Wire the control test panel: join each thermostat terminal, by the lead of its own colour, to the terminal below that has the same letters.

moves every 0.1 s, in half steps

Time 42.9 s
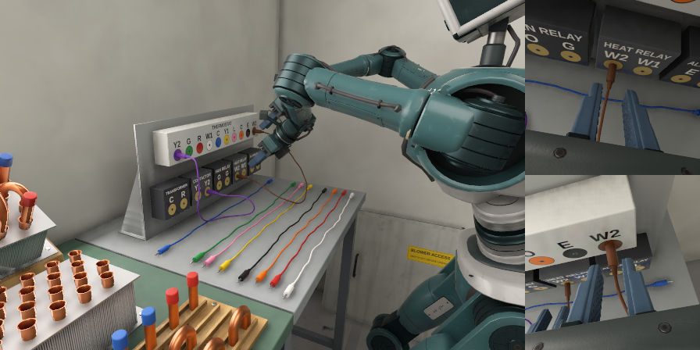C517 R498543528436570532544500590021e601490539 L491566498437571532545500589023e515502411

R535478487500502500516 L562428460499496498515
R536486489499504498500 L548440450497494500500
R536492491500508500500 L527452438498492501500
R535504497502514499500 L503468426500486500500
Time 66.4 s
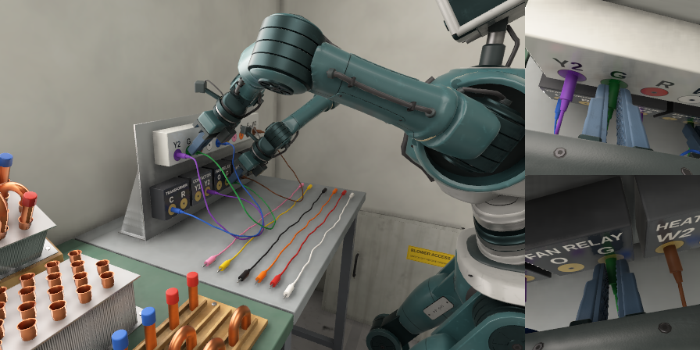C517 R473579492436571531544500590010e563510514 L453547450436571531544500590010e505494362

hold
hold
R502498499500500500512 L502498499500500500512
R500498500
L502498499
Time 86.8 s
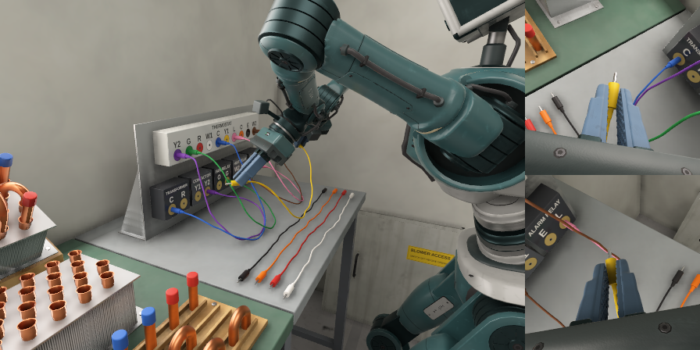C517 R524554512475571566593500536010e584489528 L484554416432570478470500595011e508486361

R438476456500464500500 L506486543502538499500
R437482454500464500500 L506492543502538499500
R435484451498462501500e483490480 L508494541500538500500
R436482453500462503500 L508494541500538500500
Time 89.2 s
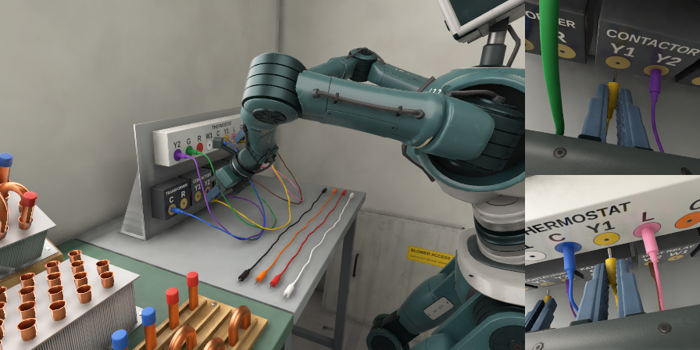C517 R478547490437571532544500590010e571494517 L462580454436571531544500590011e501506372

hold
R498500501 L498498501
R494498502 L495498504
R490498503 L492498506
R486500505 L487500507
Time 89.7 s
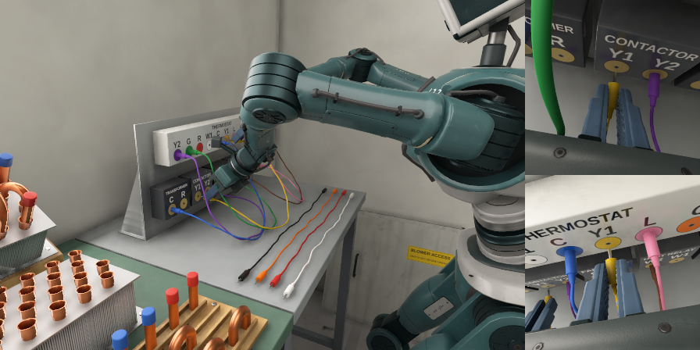C517 R477547490437571532544500590010e570494517 L461579455436571531544500590011e502505372

R484500509 L483498507
R483500510 L481498509
R480498510 L480500510
R478500511 L478500511
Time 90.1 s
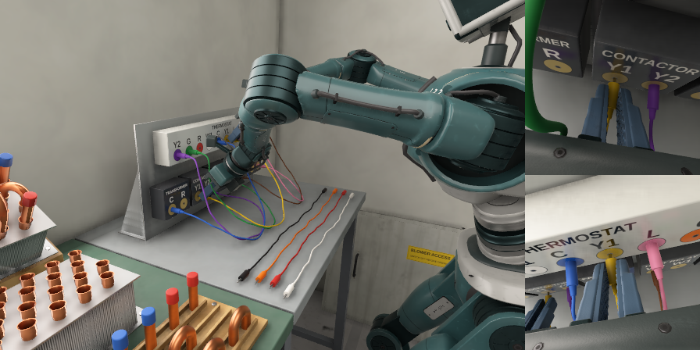C517 R474547492438571532545499590010e569495516 L457579456437571531544500590011e502506374

R477500512 L477500512
R472500513 L475498513
R471500514501498504500 L473500514
R472500513 L473500514
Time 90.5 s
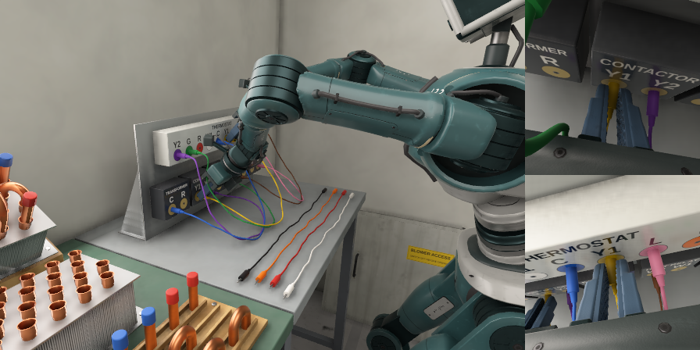C517 R473547492439572531545499590010e568496514 L456579457438572530544500590011e502506376

hold
hold
R483500507 L486498508
R489500505 L491498504
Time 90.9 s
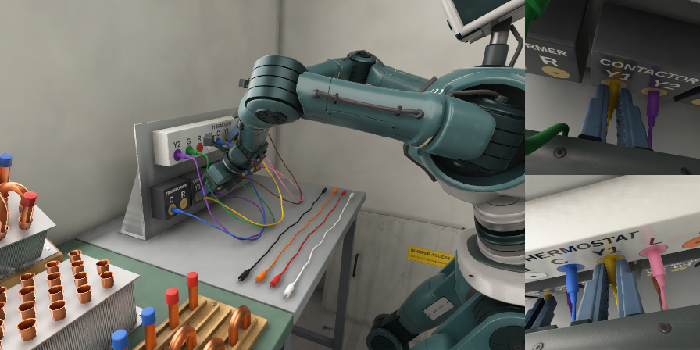C517 R473547492438572531544499590010e568496515 L456579457437572530544501590011e502506376

R497500502 L498498501
R502500499 L504498499
R502500499 L504498499
L504498499
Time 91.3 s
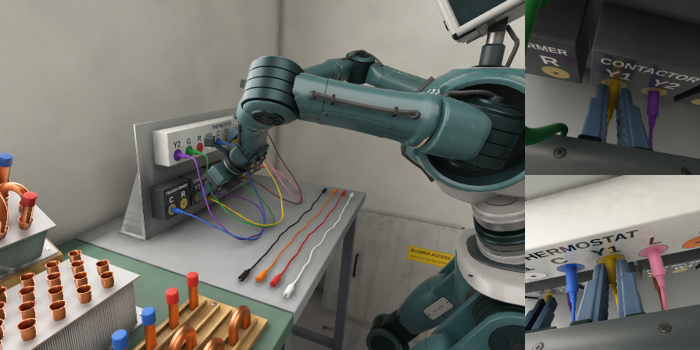C517 R473547492437571531544500590010e569495516 L456579457437571531544500590011e501506374

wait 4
R505498496
hold
hold
R505498496500500500512 L504498499500502500512
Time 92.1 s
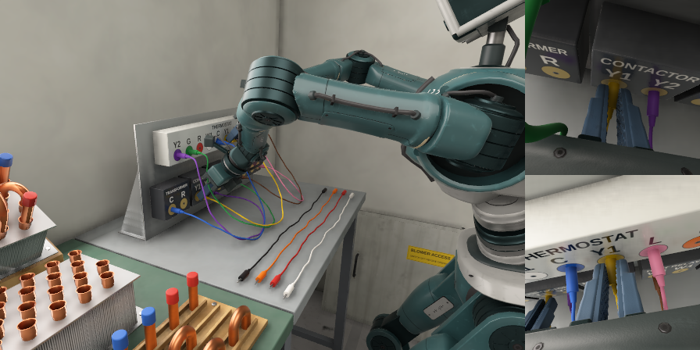C517 R473547492436570531544500590010e569495516 L456579457436571531544500590011e501506374

R503498498
L502498499500500500500
R498500501
hold
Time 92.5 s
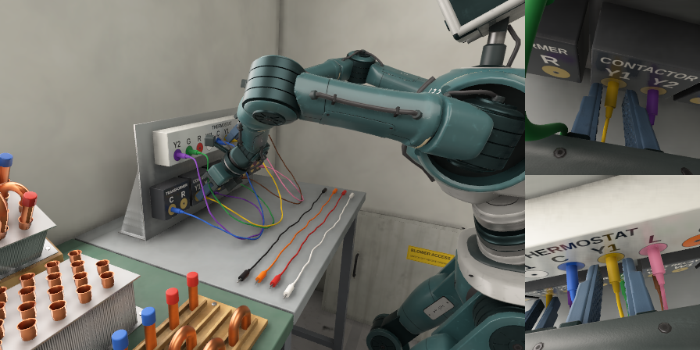C517 R473547492436570531544500590022e569495516 L456579457437571531544500590023e501506374

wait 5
R498500501
hold
hold
hold
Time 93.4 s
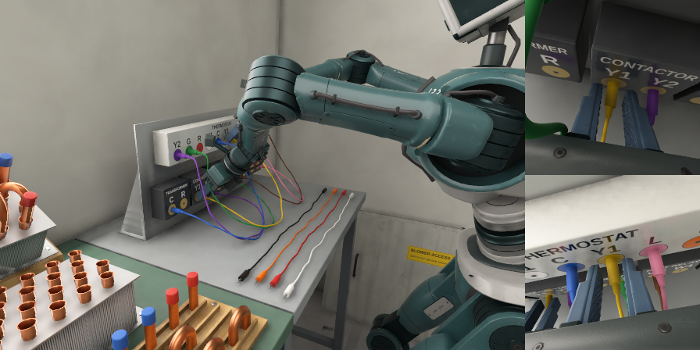C517 R473547492436571531544500590022e569495516 L456579457437571531544500590023e501506374

R504498499500502500500 L508494494500498500500
R510494497500504500500 L519484489500496500500
R520486493499508498500 L535468480500492500500
R529480489499510498500 L549456472499490498500e508462480
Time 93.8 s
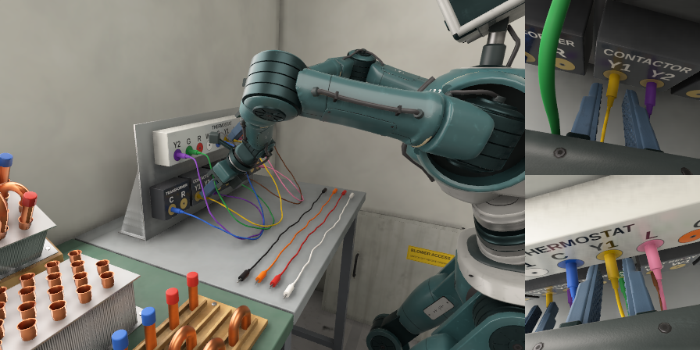C517 R475546491438571533547500588022e569494516 L461576455436571529542500591023e502504372

R538476487500514500500 L563444464499486498500e512452479
R544476486499516498500 L571438458499484498500
R546476489500518497500 L572438456499482498500
R547480493500520497500 L566442455499480498500
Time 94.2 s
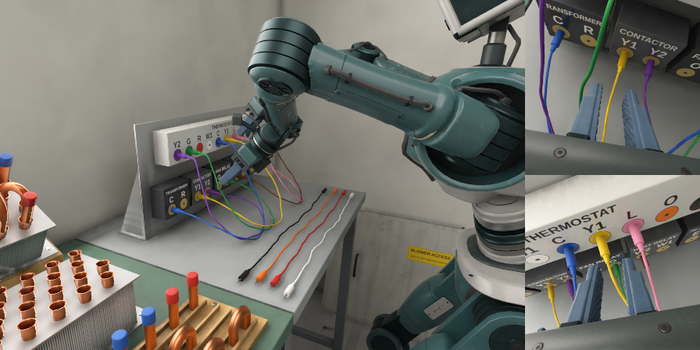C517 R484540489442571540556500583022e571489515 L475563446433571522532500595023e505494366

R552490507499522498500 L551454451499476498500
R556502523499526498500 L537466449499472496500
R563514539498532497500e519486513 L520478446499466496500
R566524546498536497500 L506488444498464497500
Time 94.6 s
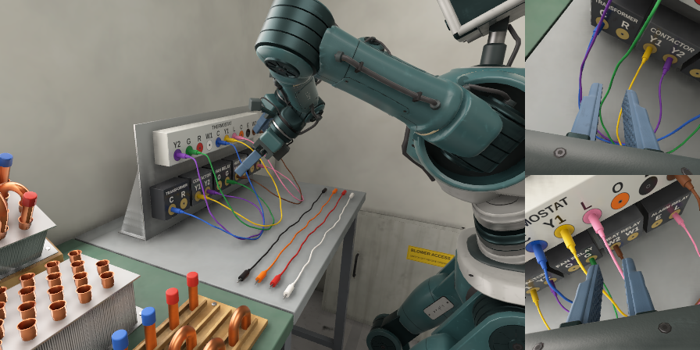C517 R496540493452573549571500570022e575485517 L484555435432573508512500599023e507488362

R566526553498538497500 L499494441498462497500
R568528557498538497500 L497496441500460497500e505492489
R568528557498538497500 L498496442500462497500
R570528556498538497500 L498496442500462497500
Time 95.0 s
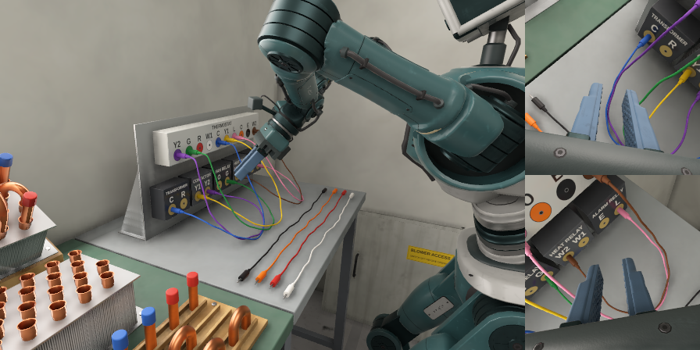C517 R511546504468574559588500548022e580486522 L483554422434574489484500599023e508487360

R569530554498538497500 L498498442500462497500
R568532552497540500500 L499502444500462497500
R566538546497540500500 L501514447500462497500
R561546537496538498500 L505530452500462497500
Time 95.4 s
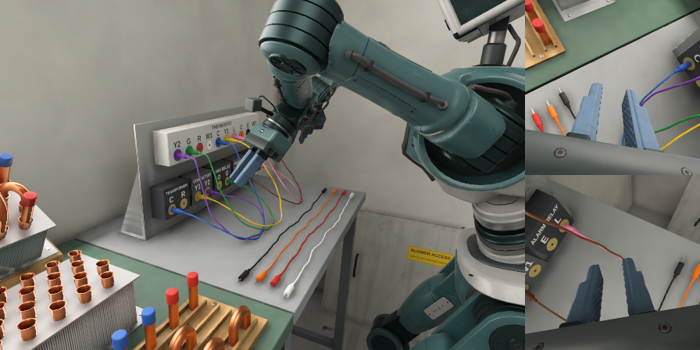C517 R525553515486576563598501521022e585489529 L483555411441576472457500590023e508488356

R558560529496538498500 L507548458500460497500
R552568521497538500500 L510562463502460496500
R551574515497538500500 L512572469503462498500e486532515
R548574512497538500500 L512574469502462499500
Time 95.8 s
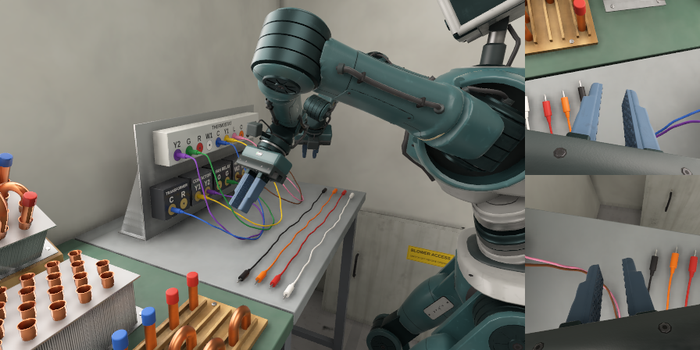C517 R536565520502578563600501496022e585497532 L485565403452578459435500576023e505494358

R548576512497538500500 L515576469502464499500
R548574512497538500500e498538511 L515576469503464498500
R544566510497534500500 L513568473503468498500
R536556509498528501500 L509556479502472499500
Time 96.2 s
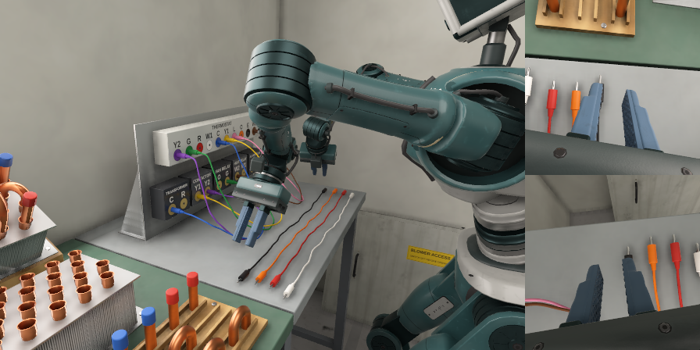C517 R547583522521579558594500466022e585505535 L488583396467579448416500554023e503503360

R526540506498520501500 L507540485502480499500
R517526503498512501500 L506526491502488499500
L504512495502494499500
hold
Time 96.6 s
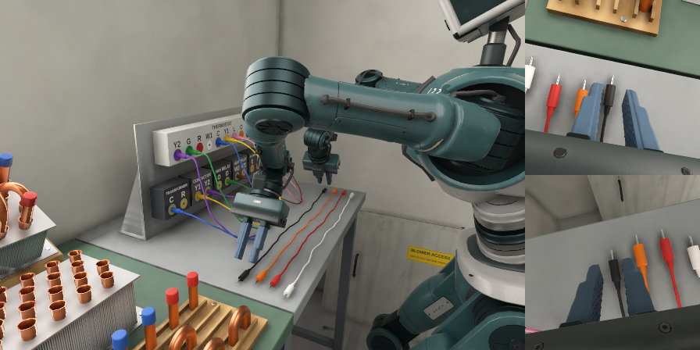C517 R551589523526580555590500456022e585509536 L489589394474580446410500544023e502507360

R498500501
R500500500
L500500500498500501500
R501506502503500498500 L499504498495500504500
R501512504509500496500 L499512498491500504500
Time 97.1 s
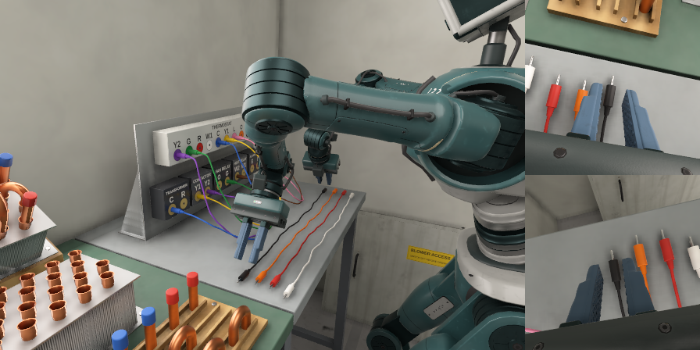C517 R551590523527579555590500456022e585509536 L489590394473579445410500544023e502508361

R502522506514500492500 L498520497487498507500
R502528506517500493500 L496528495486498508500
R502528503513500493500 L496528495487500507500
R502524503508500497500 L498524497492500503500
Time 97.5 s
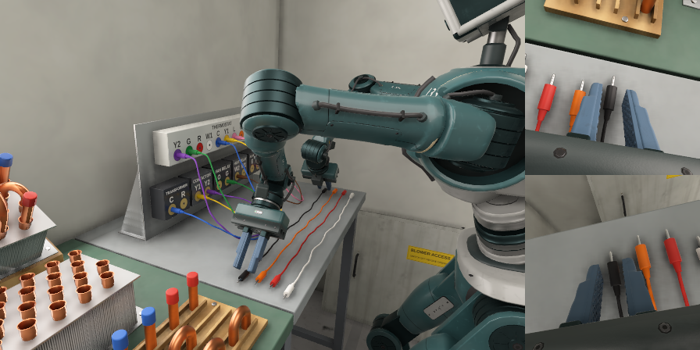C517 R552595524531571563590500456022e579514532 L488595393470572437410500543023e501512367

R501518502 L500516500
R500512500 L500512500
hold
L500504500500500500500
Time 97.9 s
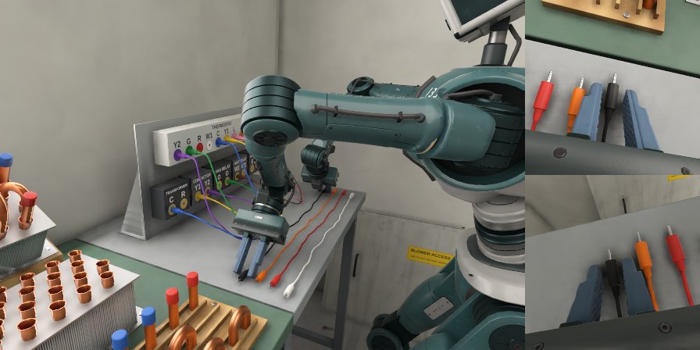C517 R552597525531570564590501456022e578515531 L488597393469571436410500543022e500513369

hold
hold
R500506500497500500478 L500504500499500498478
hold
hold
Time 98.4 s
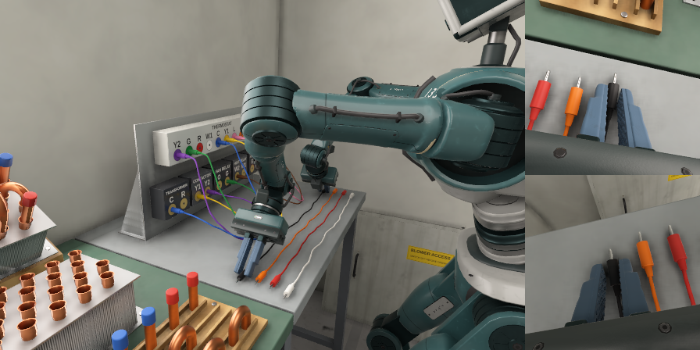C517 R552597525531570564590501456016e578515531 L488597393469570436410499543012e500513369

hold
hold
hold
R503498498499498498500 L503498498502502499500
R503488498497496500500 L504486499502504499500
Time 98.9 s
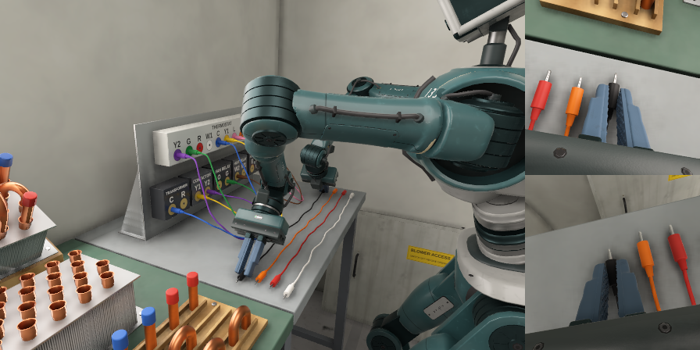C517 R552597525531570564590500457010e578515531 L488597393469570436410500544011e500513369

R499464496500492503500 L502464503501506502500
R495438494502488503500 L503440508501512502500
R494422495502484503500 L503426518502518503500
R491416494501478504500 L501420532504522505500
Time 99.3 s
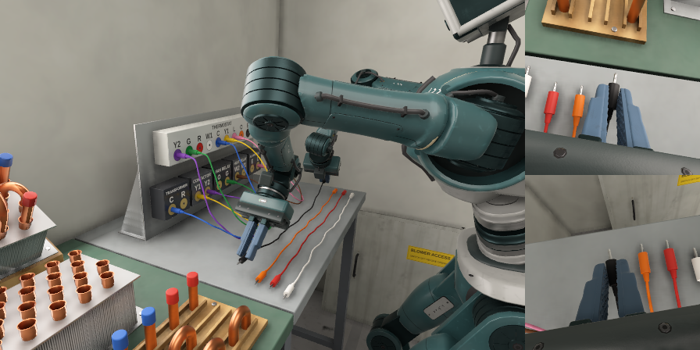C517 R551585523523571567594503465010e581507533 L489586395462571441414497552011e501506366

R489420498502474506500 L501422549502524506500e511446512
R484428502503472508500 L499428570505530506500e512450531
R482436506501468509500 L497434584505532506500
R480442507501466509500 L497440591505534506500
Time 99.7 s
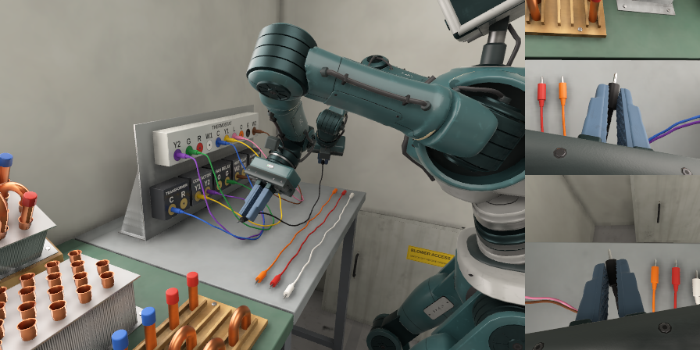C517 R548569523505570571599508485010e589497535 L489570408447571452427492568011e504496371

R480444507501466509500e545462512 L498442596506534505500
R480442507501466509500e551464512 L497442598509534506500
R481450509499466508500e558472515 L500446599509534506500
R480462507499466508500e556488519 L504454601508536504500
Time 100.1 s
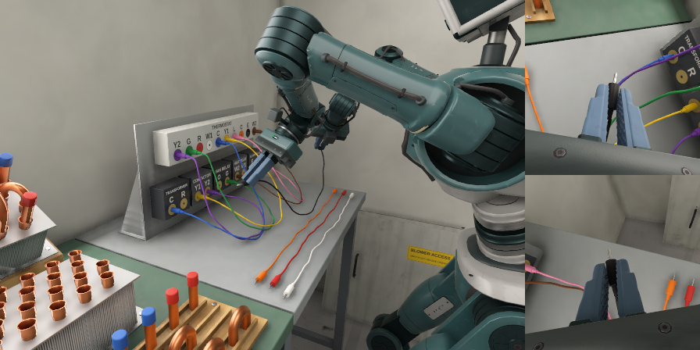C517 R544558525482570569598515511010e599490538 L489557429435570471447485583011e507489379

R483480507497468510500e554500520 L509464605508536504500
R484494505497468510500 L511472608508534504500
R485504503497466510500 L517478609510534503500
R485510503496466508500e555544532 L520482609510534503500
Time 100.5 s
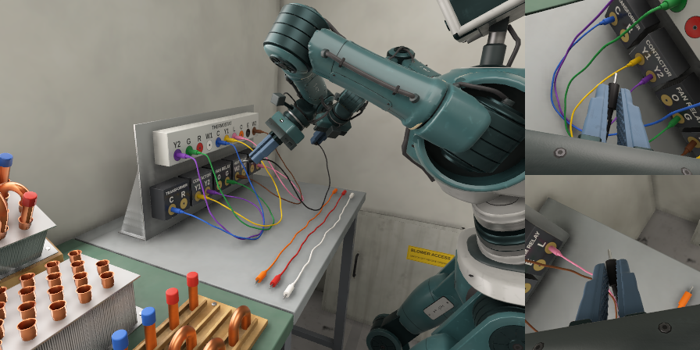C517 R541555526464569563593521531010e611491542 L491551449429569490467480592011e510487389

R485512503496466508500e560552531 L520484609510534503500
R486514505494466509500e564544523 L519484612510536500500
R487514502494466509500e562540517 L521484611510536500500
R486510501494466509500e563546516 L521484608510534500500
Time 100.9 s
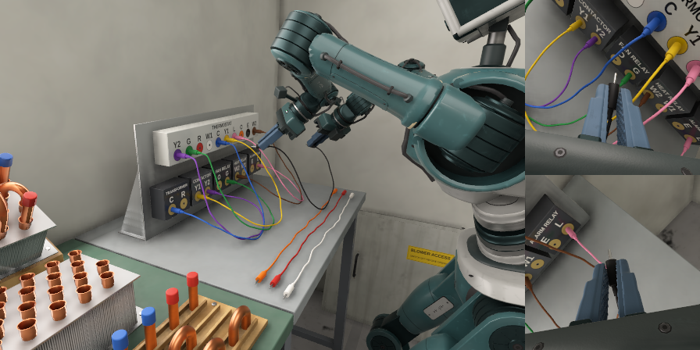C517 R537558527443568547579528555010e623501547 L496547475428568516495472596011e513488399

R484512502493466507500e560546511 L520486609510534500500
R484514505493468507500e554538506 L519486608510534500500
R472518503495470506500e530532503 L514488594509532499500
R460524502495474504500e502522503 L505494578508526497500
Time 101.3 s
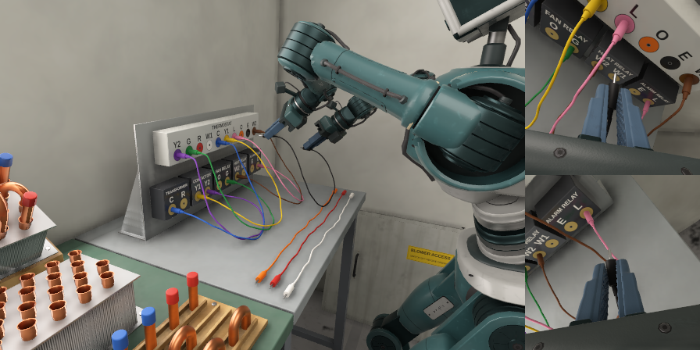C517 R533561527431566529562534571010e634509549 L500544498435567537518466592011e516491408

R442532502495480504500 L493500559506520498500
R430538502495484504500 L486506545504516499500
R422540502497486502500 L481508536504514499500
R421540500497488502500 L482508530504514499500
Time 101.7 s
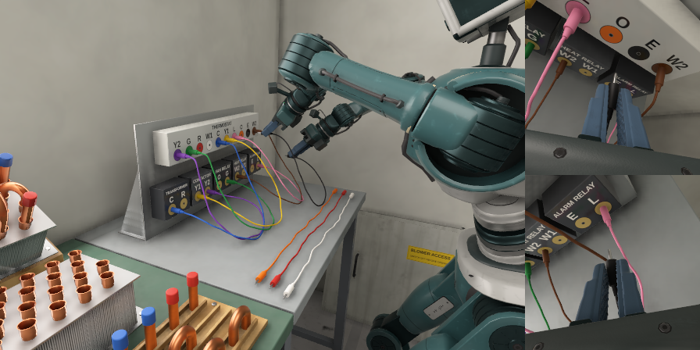C517 R521568528427566518553537577010e624511549 L498544508441566546528464589011e517495411

R422538498497488502500 L483508527504512499500
R426536494497490502500 L484508526504512499500
R434532494497490502500 L486508525503512498500
R443528492498490501500e442502485 L487506519502510499500
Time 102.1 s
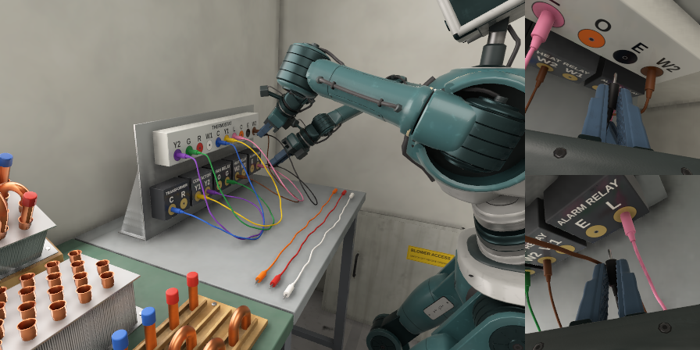C517 R503576528424565510544540580010e609513547 L494546514446565554537461584011e516499412

R457520492498492501500 L491504514502508499500
R471512494498494501500 L494502509502506499500
R486508498 L496500505
L500500503
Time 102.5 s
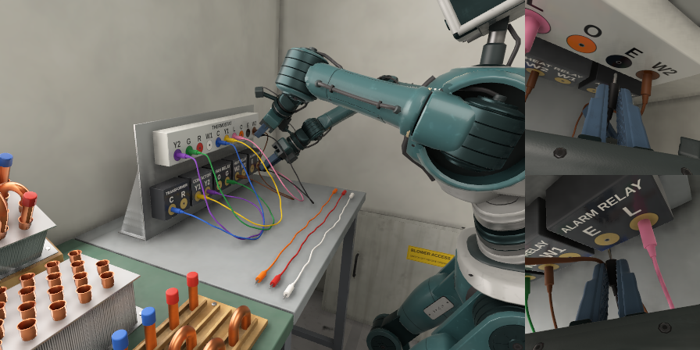C517 R496580527424564506540541582010e603513545 L492547517449565557540460582011e515501412

R500500500
hold
hold
R498500501 L497498502
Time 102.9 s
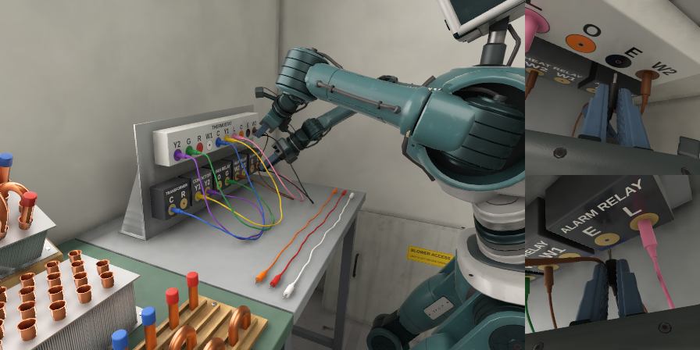C517 R496580527424564506540540582010e602513545 L492547517449565557540460582011e516501412

R494500502 L494498502
R491500504 L489498505
R487500507 L485498506
R483498507 L483498507
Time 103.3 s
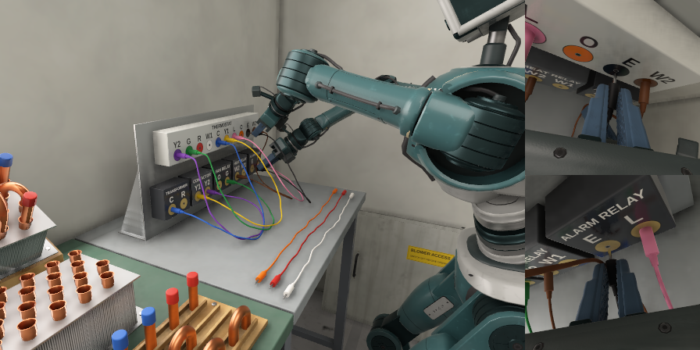C517 R495580528424564506540540582010e601513545 L490547518449565557540460582011e516501413

R481498509 L483500510
R480500510 L483500510501502502500
R478500511 L480500510
R477500512 L477498512
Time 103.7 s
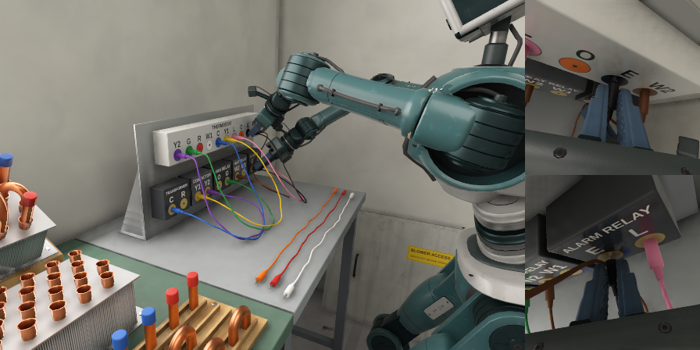C517 R492580529424565505540540582010e598512543 L487547519450565557541460582011e516503414

R473500514 L475498513
R472500516 L475500513
R475500513 L475500513
hold
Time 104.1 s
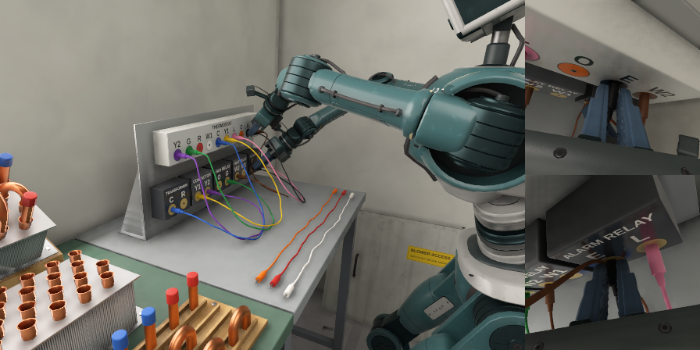C517 R491580529425566505540540582010e596511542 L486547520450566556540460582011e517504415

R477500512
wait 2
R484500509 L484500509
R489500505 L489500505
R497500502 L497500502
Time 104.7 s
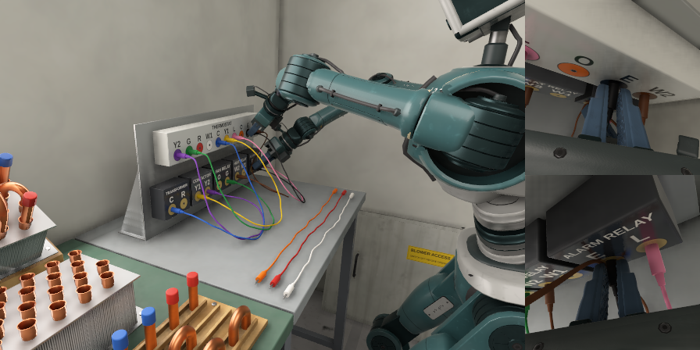C517 R491580529425565505540540582010e597512543 L486547520450566557540460582011e517504415

R500500500 L502498499
R502498499 L502498499
hold
hold
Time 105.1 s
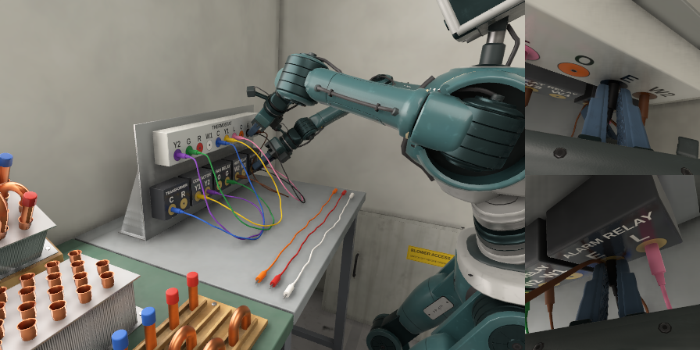C517 R491580529424565506540540582010e598513544 L486547520449565557541459582011e516503414

R500500500500500500511 L500498500500500500511
hold
R498500501
R498500501
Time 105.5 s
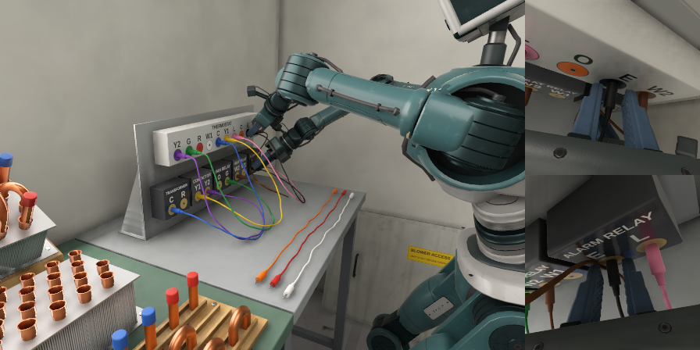C517 R491580529424565506540540582021e598513543 L487546520449565557541459582022e516503414

hold
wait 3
R507494500 L502498499
R516484498 L506496495
R531470495 L512492489
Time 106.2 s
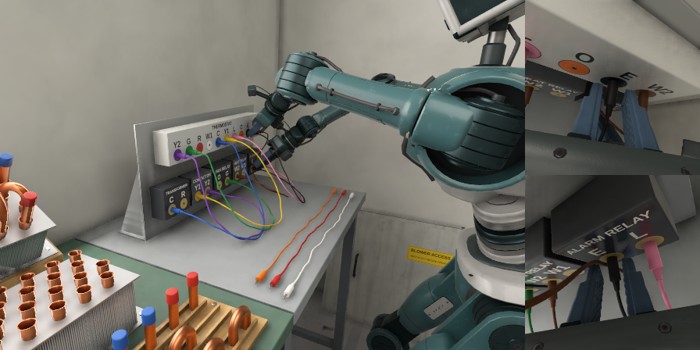C517 R493577529424565506540540582021e600512544 L487546519449565557541459582022e516503414

R543458491 L517486485
R556442489e559466514 L523482481
R568432488 L527480476
R574428486e582486515 L527480473500498500500
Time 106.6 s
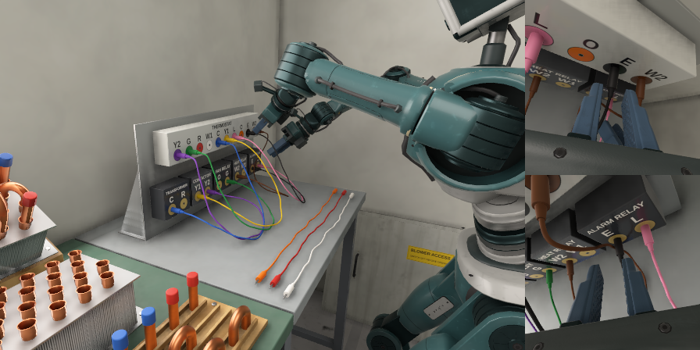C517 R506564526424564506540541582021e612506547 L492542514449564557541459582022e515499410

R577428486502502499500 L528480470
R572438487502506499500 L525484460497494500500
R563450489502510496500 L519492444494488499500
R555468490504518495500 L510500429494482499500
